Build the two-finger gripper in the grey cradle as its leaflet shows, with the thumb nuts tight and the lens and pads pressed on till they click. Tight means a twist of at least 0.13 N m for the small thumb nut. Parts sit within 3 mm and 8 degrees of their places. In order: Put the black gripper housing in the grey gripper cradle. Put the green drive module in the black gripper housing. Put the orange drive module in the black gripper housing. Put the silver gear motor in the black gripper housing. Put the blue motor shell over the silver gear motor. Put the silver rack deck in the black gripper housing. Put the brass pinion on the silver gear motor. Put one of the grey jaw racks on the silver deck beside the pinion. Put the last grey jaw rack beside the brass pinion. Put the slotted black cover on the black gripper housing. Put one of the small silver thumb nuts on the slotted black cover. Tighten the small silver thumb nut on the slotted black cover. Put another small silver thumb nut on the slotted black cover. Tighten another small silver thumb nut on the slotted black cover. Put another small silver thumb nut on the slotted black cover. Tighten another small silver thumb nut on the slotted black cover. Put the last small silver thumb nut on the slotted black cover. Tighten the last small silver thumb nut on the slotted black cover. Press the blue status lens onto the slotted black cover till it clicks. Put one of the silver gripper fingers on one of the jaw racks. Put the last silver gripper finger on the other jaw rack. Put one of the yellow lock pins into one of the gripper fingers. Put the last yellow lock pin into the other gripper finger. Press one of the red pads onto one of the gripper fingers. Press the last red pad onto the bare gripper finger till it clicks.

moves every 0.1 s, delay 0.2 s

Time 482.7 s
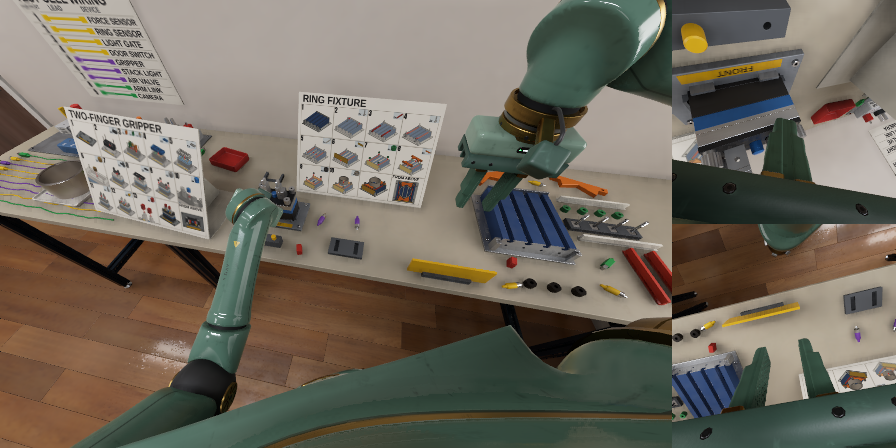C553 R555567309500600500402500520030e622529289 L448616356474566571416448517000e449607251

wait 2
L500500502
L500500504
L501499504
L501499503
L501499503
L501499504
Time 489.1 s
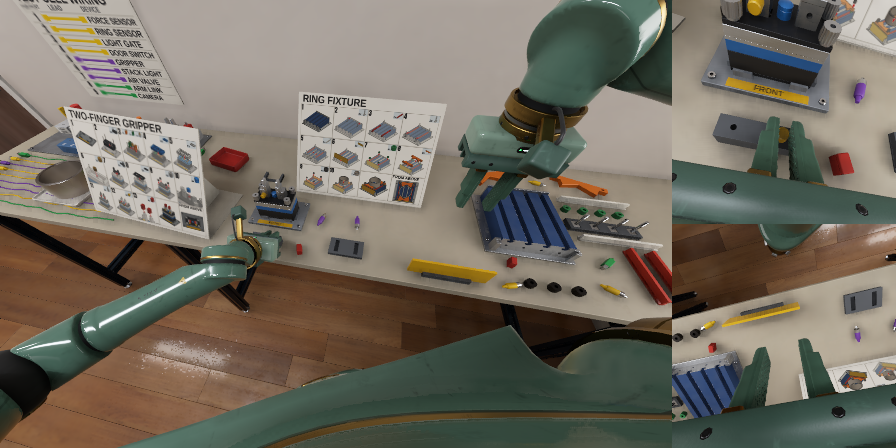C553 R555567309500600500402500520030e622529289 L457628339515564575598500481011e393588251

L500490499
L501487500
L501487500
L500484500
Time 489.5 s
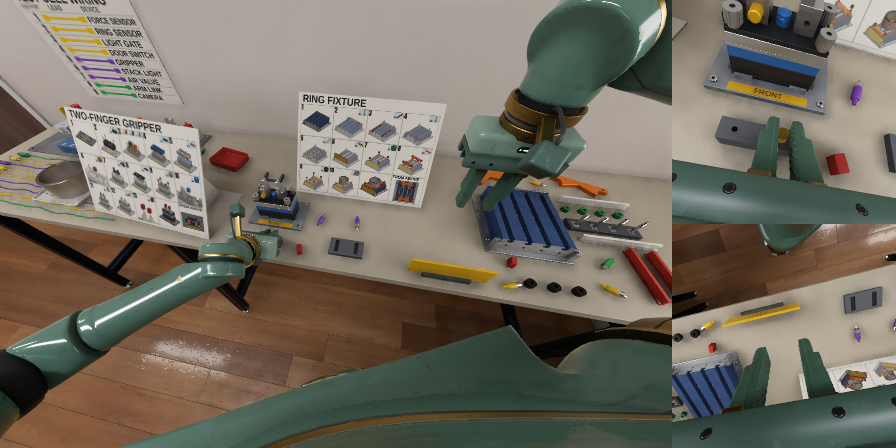C553 R555567309500600500402500520030e622529289 L457626339515564575598500481012e392587251

L500480500
L500477500
L500476500499498497500
L499485500497486483500
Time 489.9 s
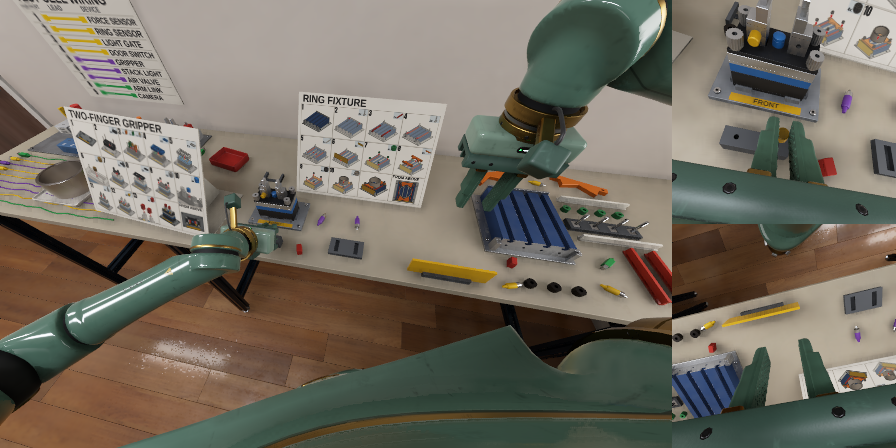C553 R555567309500600500402500520030e622529289 L457618339515564575598500481012e391585253

L499495500494474469500
L500499499493468463500
L500500500493467462500
L500500500493466462500
